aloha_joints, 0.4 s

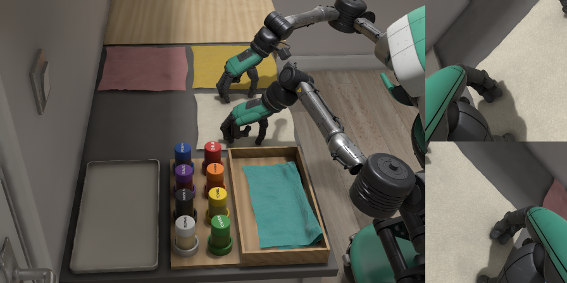R joints 129 69 -87 113 -101 70 -144, 614 -243 15, 0 0 -100, 98 19 0, 52, tips 15 13 124, 23 80 125, 6 80 125, -10 40 66, -21 39 60. L joints 130 22 -88 97 69 -77 64, 617 -50 15, 2 0 -100, -97 25 -2, 51, tips 15 -14 124, 24 -80 126, 7 -80 125, -10 -40 66, -21 -39 60. Torso joints 35. Base. Camera 779 1009 863, -6 -78 -63, -100 7 1
[2.270, 0.376, -1.544, 1.699, 1.202, -1.348, 1.125, 0.54, 0.015, -0.014, 0.124, 0.024, -0.080, 0.126, 0.007, -0.080, 0.125, -0.010, -0.040, 0.066, -0.021, -0.039, 0.060, 2.257, 1.205, -1.524, 1.971, -1.769, 1.229, -2.519, 0.54, 0.015, 0.013, 0.124, 0.023, 0.080, 0.125, 0.006, 0.080, 0.125, -0.010, 0.040, 0.066, -0.021, 0.039, 0.060, 0.035, 0.000, 0.000, 0.000]

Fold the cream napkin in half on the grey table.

[2.266, 0.376, -1.548, 1.700, 1.195, -1.343, 1.127, 0.49, 0.015, -0.018, 0.124, 0.024, -0.077, 0.126, 0.007, -0.078, 0.125, -0.010, -0.040, 0.065, -0.022, -0.039, 0.060, 2.253, 1.204, -1.525, 1.966, -1.771, 1.225, -2.522, 0.46, 0.015, 0.021, 0.124, 0.023, 0.077, 0.125, 0.006, 0.077, 0.125, -0.010, 0.040, 0.066, -0.021, 0.039, 0.059, 0.035, 0.000, 0.000, 0.000]
